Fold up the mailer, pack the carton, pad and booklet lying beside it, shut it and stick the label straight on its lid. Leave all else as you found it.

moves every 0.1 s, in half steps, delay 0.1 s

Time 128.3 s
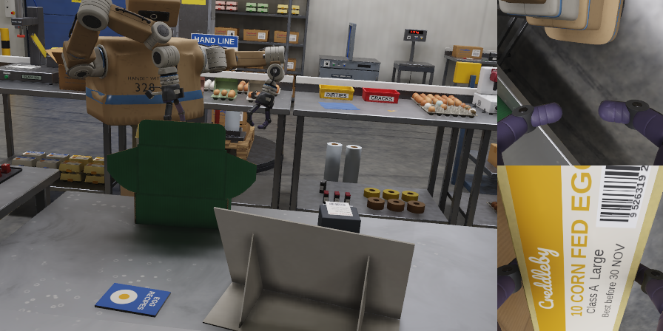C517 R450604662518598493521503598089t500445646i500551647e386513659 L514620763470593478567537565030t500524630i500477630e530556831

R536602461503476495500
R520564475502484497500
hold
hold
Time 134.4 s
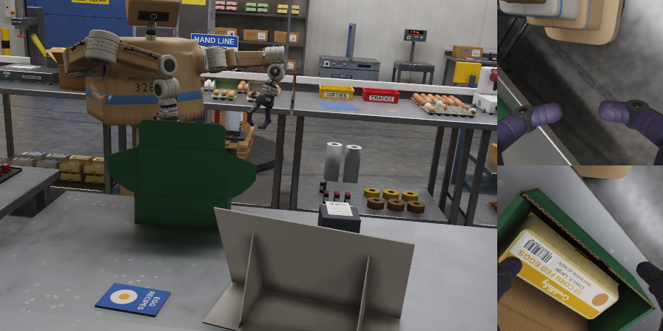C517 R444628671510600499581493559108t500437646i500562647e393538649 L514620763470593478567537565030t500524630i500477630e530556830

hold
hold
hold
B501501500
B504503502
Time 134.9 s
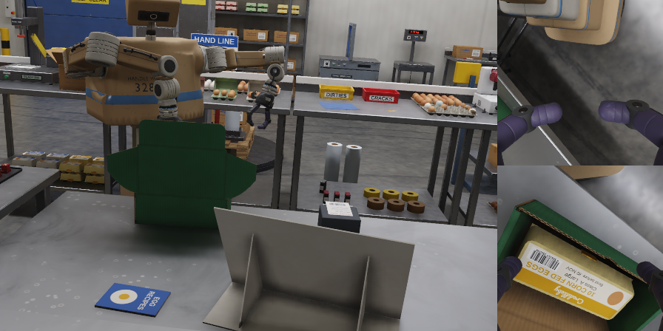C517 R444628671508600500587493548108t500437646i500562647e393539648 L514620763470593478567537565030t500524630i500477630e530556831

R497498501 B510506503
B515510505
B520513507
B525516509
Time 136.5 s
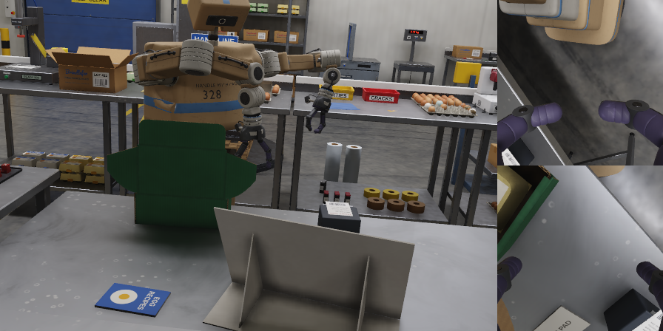C517 R516628657508600501580493559108t500437646i500562647e468539629 L574620757473593474558537573030t500524630i500477630e581556827

B543529515
B541527514
B539526513
B536524512
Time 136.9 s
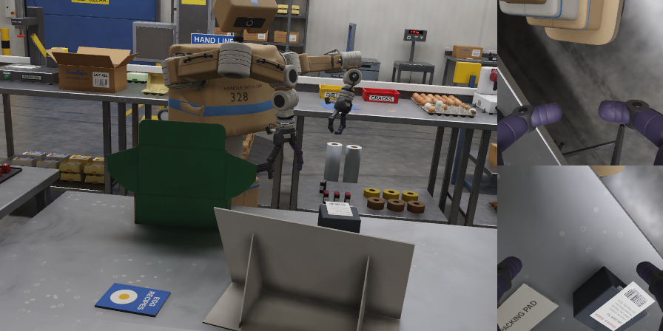C517 R542628654508600501578493563108t500437646i500562647e495539624 L595620757474593473555537575030t500524630i500477630e599556827

B531521511
B527518510
B523515508
B518512506
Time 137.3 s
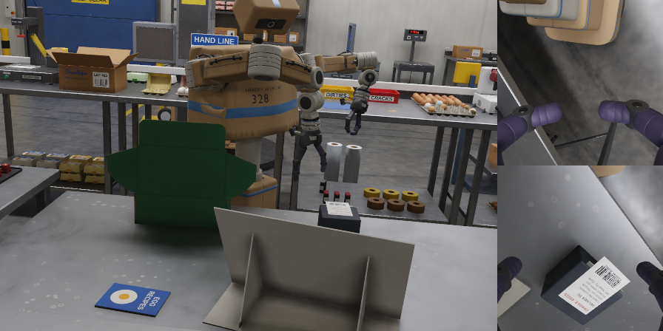C517 R561628653508600501575493565108t500437646i500562647e515539621 L611620758475593472552537577030t500524630i500477630e612556828

B513509504
B509505503
hold
hold
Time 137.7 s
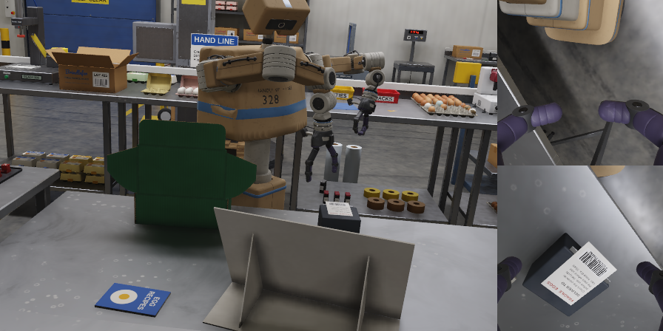C517 R569628653508600502575493566108t500437646i500562647e524539620 L618620758475593472551537578030t500524630i500477630e618556828

hold
hold
hold
hold
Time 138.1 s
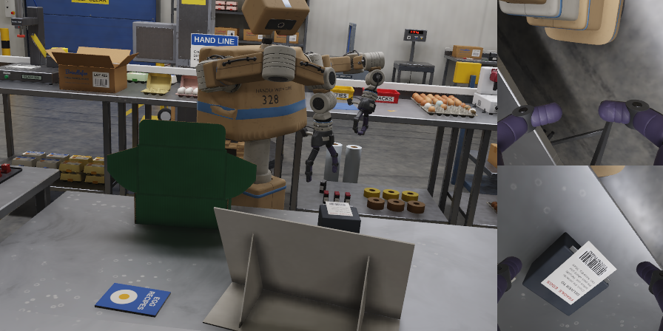C517 R569628653508600502574493566108t500437646i500562647e524539620 L617619758475593472551537578030t500524630i500477630e618556828

hold
hold
hold
Rt500493498i500508498
Rt500479493i500522493
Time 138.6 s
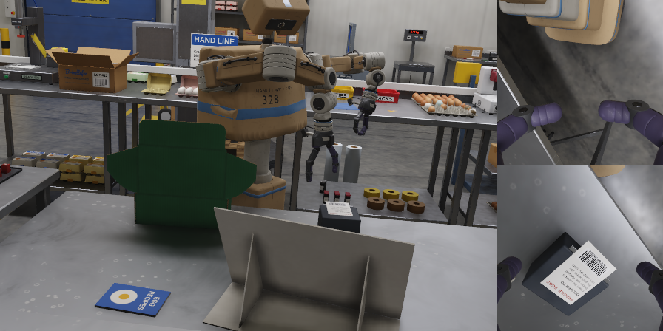C517 R569628653508600502574493566108t500437646i500562647e524539620 L618620758475593472551537578030t500524630i500477630e618556828

Rt500469486i500533486
Rt500471484i500532484
Ri500521487
Rt500491493
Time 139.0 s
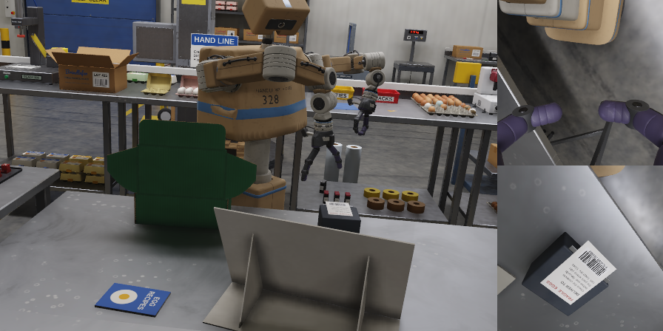C517 R569628653508600502574493566126t500412636i500587639e524539620 L618620758475593472551537578030t500524630i500477630e618556828

hold
hold
R491498476502530501500t500507506i500492505
R485500448504558505500t500512510i500487509e479500480
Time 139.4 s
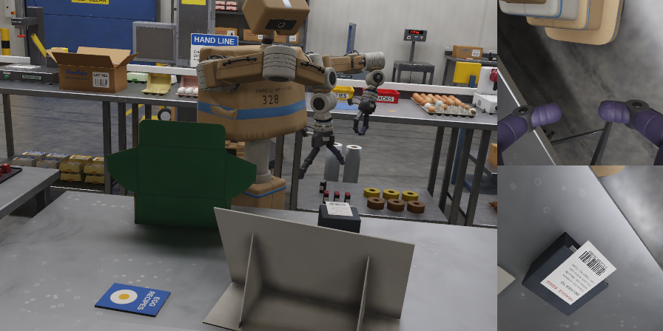C517 R569628653508600502574493566126t500398627i500601629e524539620 L618620758475593472551537578030t500524630i500477630e618556828

R479512419504564505500t500511509e467496473
R477522399503558502500t500507505i500496502
R473526392503550499500i500498501
R469524390500542500500i500498501
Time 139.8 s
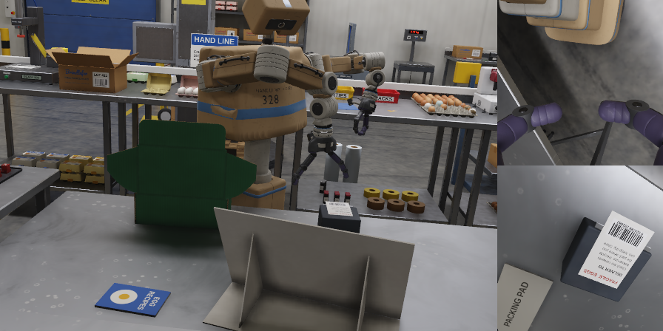C517 R566631637506600501595494529126t500410636i500590637e517540613 L618620758475593472551537578030t500524630i500477630e618556828

R467522390498534499500
R465520392499528497500
R464522391499526497500
R464518398499522497500
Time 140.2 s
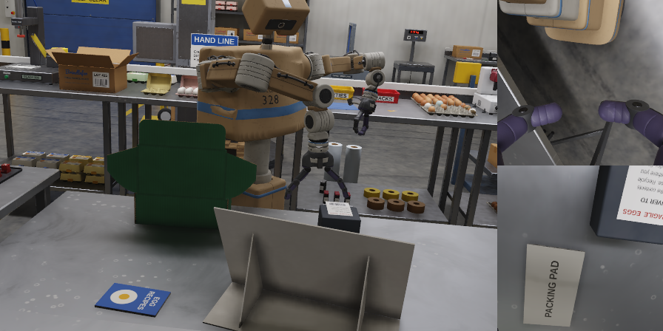C517 R560636613507600500600493503126t500412637i500588638e506545605 L618620758475593472551537578030t500524630i500477630e618556828

R474510435498514499500
R490502478
R498498499
hold
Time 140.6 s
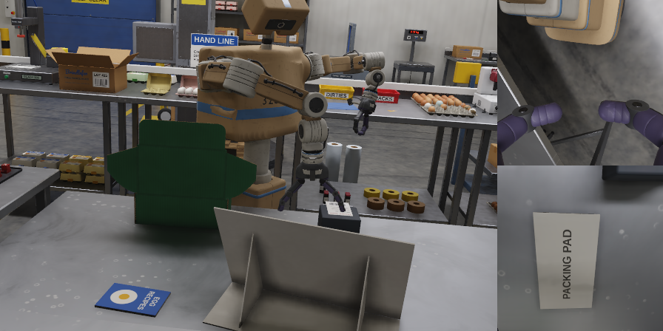C517 R555639599508600499599492492126t500412637i500588638e500548602 L617619758475593472551537578030t500524630i500477630e618556828

R498496503500500500500
hold
R497498501i500488508
Ri500476509
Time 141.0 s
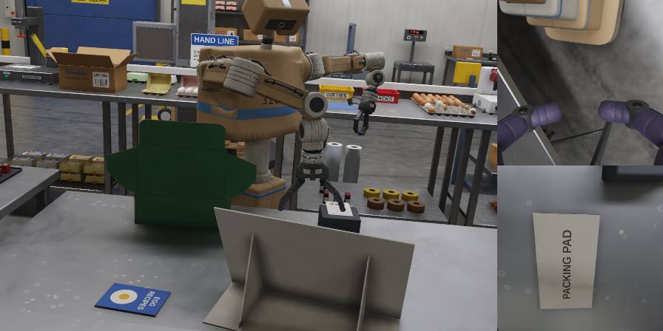C517 R555639599508600499599492492126t500412637i500588638e500547602 L618620758475593472551537578030t500524630i500477630e618556828

Ri500472510
hold
Ri500483502
Ri500487500
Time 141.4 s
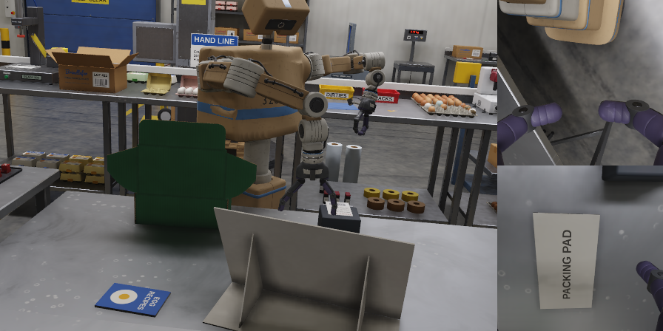C517 R555639599508600499599492492126t500412637i500561649e500548602 L618620758475593472551537578030t500524630i500477630e618556828

Ri500489499
Ri500491498
hold
hold
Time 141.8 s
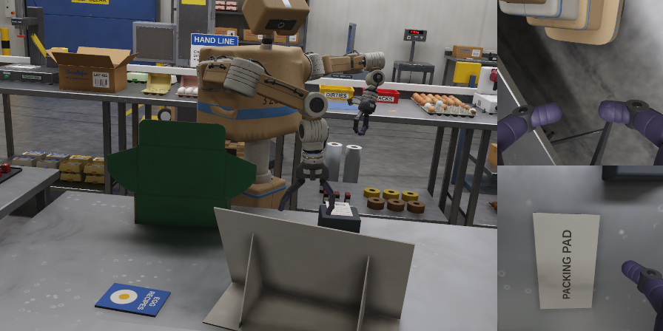C517 R555639599508600499599492492118t500412637i500546647e500548602 L618620758475593472551537578030t500524630i500477630e618556828

hold
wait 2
R500528481
R502560462
R500578453
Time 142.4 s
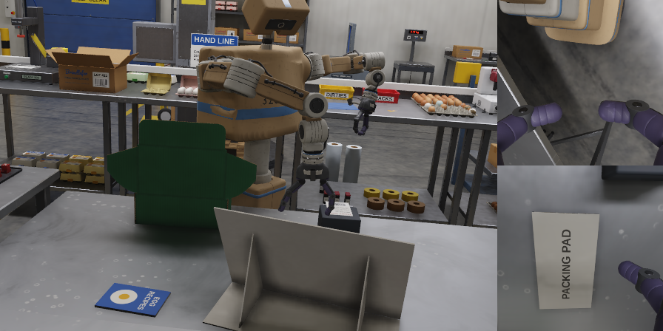C517 R555641598508600499599492492116t500412637i500544647e501549602 L618619758475593472551537578030t500524630i500477630e618556828

R500576453
R501570456
R502566459
R500556465
